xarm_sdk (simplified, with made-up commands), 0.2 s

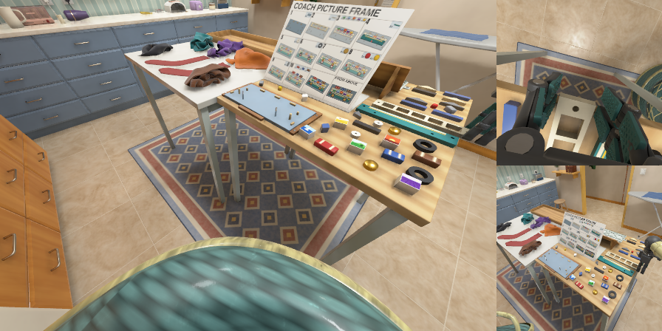R 740 -446 842, 0 0 -100, -91 42 0, 58. Base. Camera 110 29 1136, 62 25 -74, 38 -92 0
arm.set_servo_cartesian([739.8, -445.6, 842.4, -179.9, 0.0, -114.7])
arm.set_gripper_position(444)
base.move(0.0, 0.0, 0.0)

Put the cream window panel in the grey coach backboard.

arm.set_servo_cartesian([740.6, -445.3, 849.7, -180.0, 0.0, -114.8])
arm.set_gripper_position(505)
